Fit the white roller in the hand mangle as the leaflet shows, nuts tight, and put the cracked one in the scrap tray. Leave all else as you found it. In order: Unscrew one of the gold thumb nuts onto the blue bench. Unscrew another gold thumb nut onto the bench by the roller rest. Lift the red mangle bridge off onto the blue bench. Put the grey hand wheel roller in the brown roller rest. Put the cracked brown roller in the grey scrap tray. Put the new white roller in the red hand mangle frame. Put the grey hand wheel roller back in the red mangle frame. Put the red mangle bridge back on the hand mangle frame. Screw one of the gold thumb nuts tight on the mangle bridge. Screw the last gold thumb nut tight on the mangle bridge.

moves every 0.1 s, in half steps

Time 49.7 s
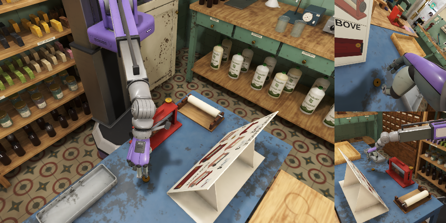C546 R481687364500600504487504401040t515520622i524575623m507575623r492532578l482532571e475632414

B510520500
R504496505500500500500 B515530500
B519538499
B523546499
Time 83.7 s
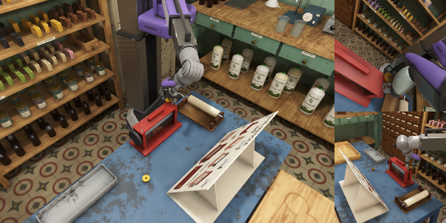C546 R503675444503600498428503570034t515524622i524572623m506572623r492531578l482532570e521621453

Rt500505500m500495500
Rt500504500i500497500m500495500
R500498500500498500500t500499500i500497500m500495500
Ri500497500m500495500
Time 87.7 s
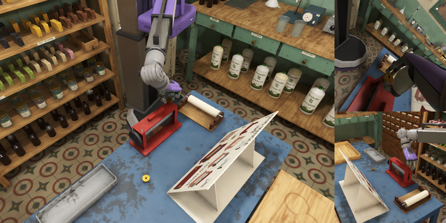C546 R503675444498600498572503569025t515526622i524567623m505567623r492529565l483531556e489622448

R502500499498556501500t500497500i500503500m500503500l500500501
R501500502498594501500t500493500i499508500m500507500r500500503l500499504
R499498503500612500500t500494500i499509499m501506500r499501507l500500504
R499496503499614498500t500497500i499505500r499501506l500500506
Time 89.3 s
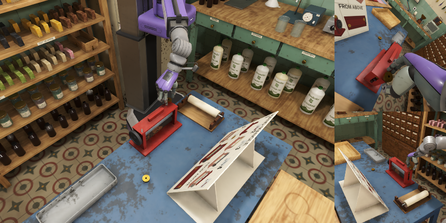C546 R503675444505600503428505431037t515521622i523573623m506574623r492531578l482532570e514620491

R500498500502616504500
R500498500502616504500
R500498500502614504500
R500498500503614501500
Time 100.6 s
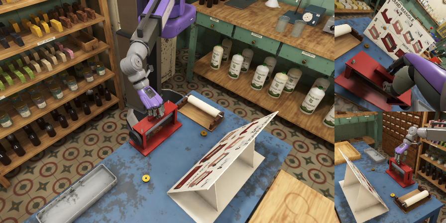C546 R489675422500600500573500432024t515527622i524568623m507564623r492531578l482532570e472623463

Rt500504500i500496500m500494500
Rt500504500i500496500m500494500
Rt500504500i500495500m500499499
Rt500504500i500495499
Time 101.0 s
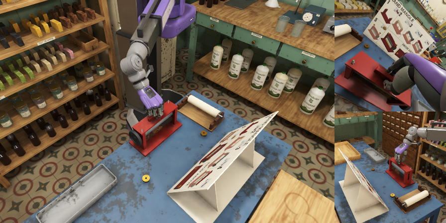C546 R489675422500600500573500432016t515531622i524563623m507561624r492531578l482532570e472622463

Rt500505500i500495499
Rt500505500i500501500
Rt500504500i499503501
Rt501506498i499499500m499496499
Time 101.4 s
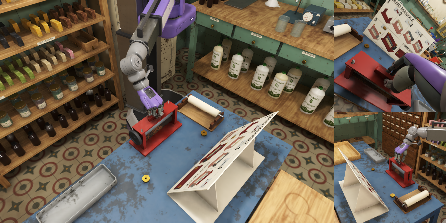C546 R489675422500600500573500431012t515535622i524563623m507562623r492531578l482532570e472623463

Rt504529485i497485496m498483492r500499497l501499498
Rt508545467i496473489m498473484r500499496l501499496
Rt511550457i495469486m498468479r500499496l502499496
Rt511549457m499469479r500499496l502499496
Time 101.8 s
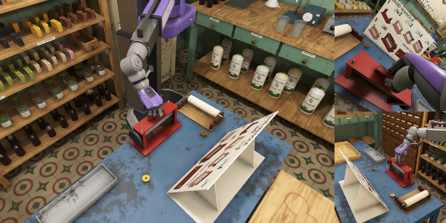C546 R489676422500600500573500432007t515538621i523560622m506560623r492530575l483531566e472623463

Rt511550457i496469485m498468479r500499496l502500496
Rr500499496l501499496
Rr500499496l501499496
Rr500499496l500499496
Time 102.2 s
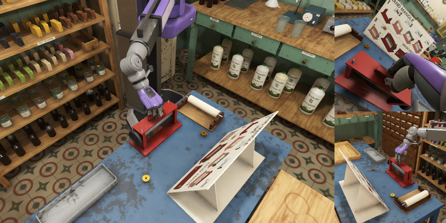C546 R489676422500600500573500432007t515538621i523560622m506560623r492529571l484530561e472623463

hold
R503490501r500499496
R503472501r500500496l500501498
R501448502
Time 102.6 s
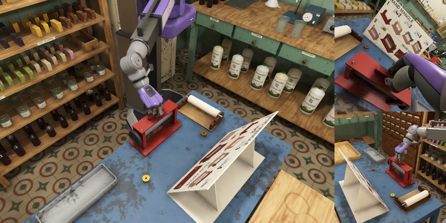C546 R489672422500600501573500432007t515538621i523560622m506560623r492528567l483530558e472621463

R501424502
R512424492m497468478r500500497
R539452466
R565490441
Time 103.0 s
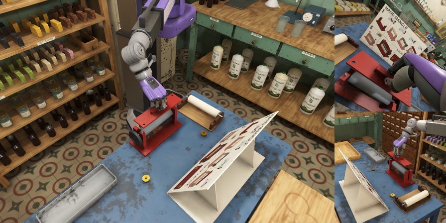C546 R494661417500600501573500432007t516538621i523560622m506559623r492528565l483531557e475611460

R584526424
R582558424
R565582441
R540590464
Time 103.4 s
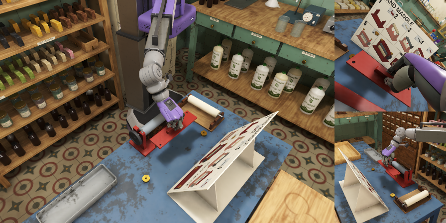C546 R509676403500600501573501432007t516538621i523560622m506559623r492528565l483531557e488621445

R519594484
R506590499
R500576504
R500558504
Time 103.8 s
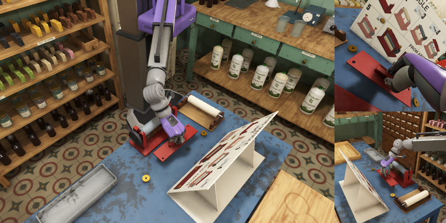C546 R511695402500600501573500432007t516538621i523560622m506559623r492528565l483531557e490638442

R499536503
R499520503
R499508503
hold
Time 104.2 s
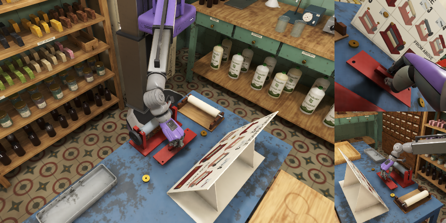C546 R511700402500600500573500431007t516538621i523560622m506559623r492528565l483531557e490644442

R501494502498500501500
hold
Rt509549457r500501498
hold
R499498503t504535479i497481493m498479489r500500499
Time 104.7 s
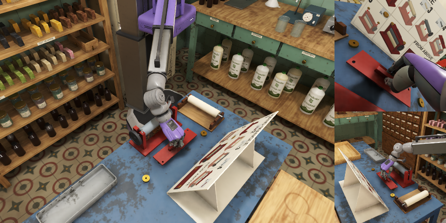C546 R511700402500600500573500431007t515538621i523560622m506559623r492529564l483531557e490644443

Rt500507498i500497499m500496499r500499500
R501496502t500499500i501500500m500501500
Ri501500500
R501498502t500500499i500501500m500500499
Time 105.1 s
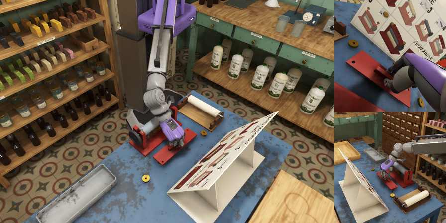C546 R511700402500600500573500431012t516535622i524562623m507561623r493528565l483531557e490644443

Rt500500499m500501499
Rt500497499i499504499m500504499
Rt500491500i500508500m499508500r499501505l500500502
R501490502t500489500i500511500m499510500r499501506l499500508
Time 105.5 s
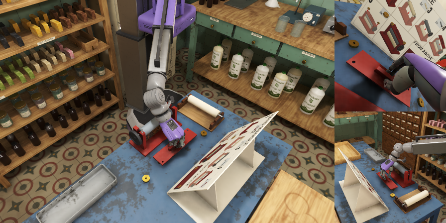C546 R511700402500600500573500431023t516530621i523568622m506567623r492528567l483531558e490643443

R501474502t500489501i501513501m500510501r499503508l499500506
R499450503t500490500i500512500m500510500r500502507l500501509
R495422504499500498500t500490500i500511500m500510500r500502505l500501505
R481406516496500495500i500506500m500506500r500501504l500501506
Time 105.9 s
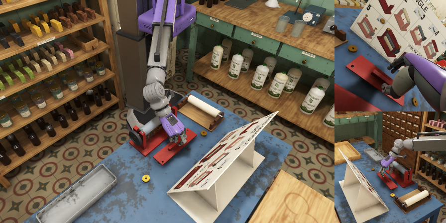C546 R511690402500600499573499431046t515519622i523581623m506578623r492530575l482531566e490635443

R450412539487500486500t500496500m500502500r500501503
R420426560481500478500i500499500
R404438569477500475500i500498500l500501502
R404454569478500477500i500497500
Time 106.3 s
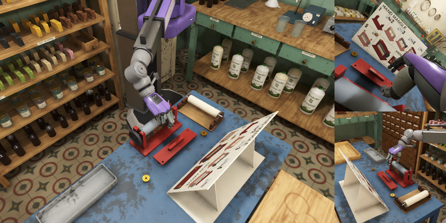C546 R496673412514598487571481433051t515515622i523582623m506580623r492531578l482532570e473626459

R416486561481498478500
R437520545485498483500
R469552519
R496566502499500498500
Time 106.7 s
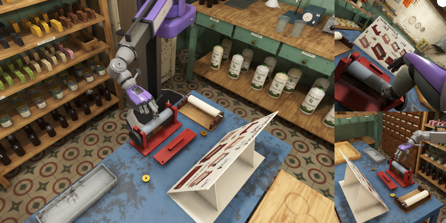C546 R483676421525594476569465436050t515515622i523580623m506580623r492531578l482532570e458634471

R508560494
R512542492
R510530493
R506520495
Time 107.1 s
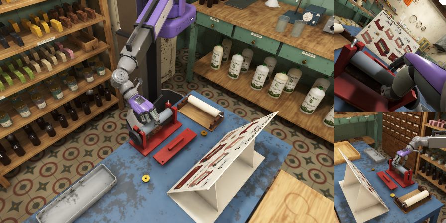C546 R485686419525594477569466436050t515515622i523580623m506580623r492531578l482532570e459642469

R504512498
hold
hold
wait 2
Rt500501500i500497500m500497500
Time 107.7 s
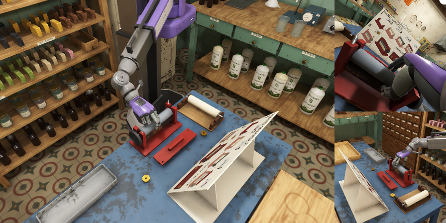C546 R485688419525594477569466436050t515515622i523580623m506580623r492531578l482532570e459644468

Rt500504500i500495500m500495500
Ri500495500m500495500
Ri500495500m500495500
Ri500495500m500494500
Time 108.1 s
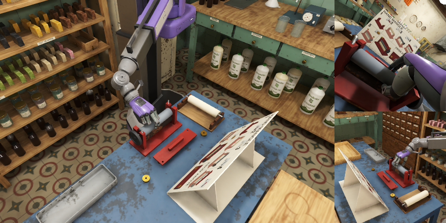C546 R485688419525594477569466436041t516518622i523574623m506574623r492531578l482532570e459644468

Rt499501500i500495500m500494500
Rt499502500i500498500m500499500
Rt500504500i500501500
Rt500504500
Rt500501500
Rt501509498i500493499m500492498r500499498l501500499
Rt502521494i499486498m500486496r500499496l501499496
Rt503532488i498481496m499480493
Rm499482493r500499496l502499496
